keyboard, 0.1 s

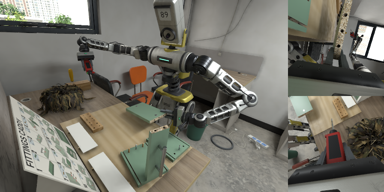R -384 290 1010, 28 84 -47, -87 1 -49, 42. L 137 446 718, -87 12 47, -9 -99 9, 16. Base. Camera 533, 3 43 90, 100 -6 0

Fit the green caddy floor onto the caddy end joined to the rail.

R> x10 L> a4 r8 s8 k3 e1 l3 x16
